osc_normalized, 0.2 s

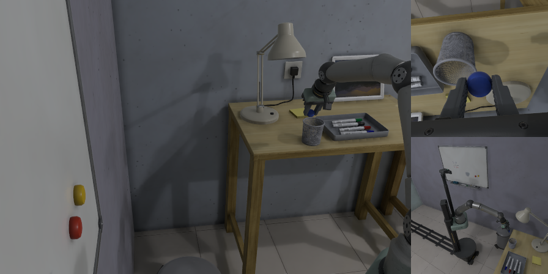R 597 -464 177, 37 -30 -88, 64 76 1, 31. Base. Camera -45 881 824, 59 -66 -47, -74 -67 1

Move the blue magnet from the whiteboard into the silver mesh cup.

[-0.003, -0.243, -0.115, 0.024, 0.036, -0.054, 1.00, 0.000, 0.000, 0.000]
